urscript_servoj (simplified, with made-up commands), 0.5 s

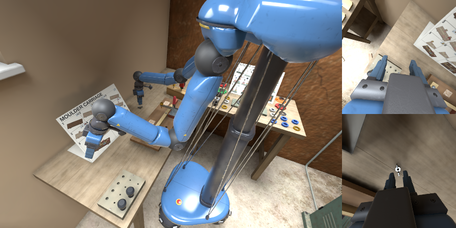R joints -4 32 51 0 -83 -42, 613 -178 62, 0 0 -100, 72 -69 0, 24. L joints 33 7 123 3 -108 -7, 447 439 262, 34 15 -93, 41 -91 0, 62. Torso joints 785. Base. Camera 18 721 814, 26 -73 -63, -92 -39 8
right: servoj([-0.0696, 0.5583, 0.8916, 0.0004, -1.4498, -0.7352])
right: rq_move(191)
left: servoj([0.5782, 0.1200, 2.1509, 0.0608, -1.8907, -0.1270])
left: rq_move(86)
set_torso([0.785])
set_base([0.000, 0.000, 0.0000])

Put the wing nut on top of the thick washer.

right: servoj([-0.0778, 0.5791, 0.7928, -0.0016, -1.3700, -0.7246])
left: servoj([0.5790, 0.1204, 2.1501, 0.0613, -1.8904, -0.1276])
set_base([0.000, 0.000, 0.0001])
